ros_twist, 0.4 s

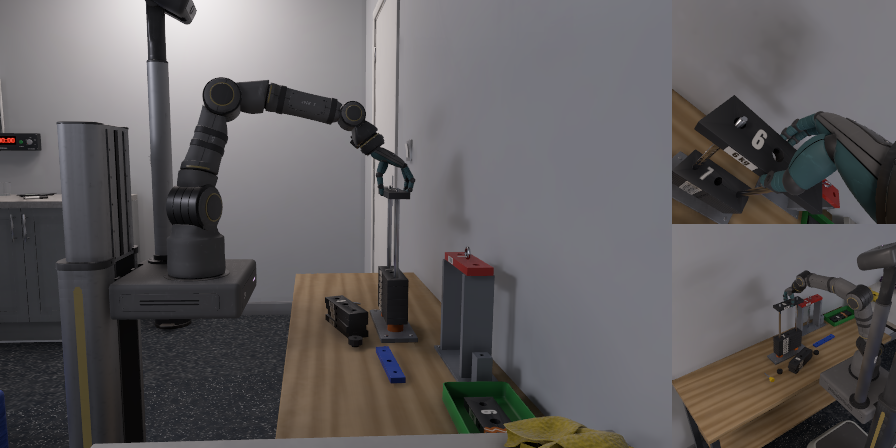R 536 109 357, 1 0 -100, 100 -8 1, 43, tips 13 12 104, 20 67 105, 5 70 105. Base. Camera 351 -1188 438, 3 99 -13, 100 -3 0

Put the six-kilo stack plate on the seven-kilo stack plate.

twist: {linear: {x: -0.001, y: 0.001, z: -0.015}, angular: {x: 0.00, y: 0.00, z: 0.00}}
gripper: {position: 0.028}
thumb: {thumb_x: 0.000, thumb_y: 0.000, thumb_z: 0.000}
index: {index_x: 0.000, index_y: 0.000, index_z: 0.000}
middle: {middle_x: 0.000, middle_y: 0.000, middle_z: 0.000}
cmd_vel: {linear: {x: 0.000, y: 0.000}, angular: {z: 0.000}}
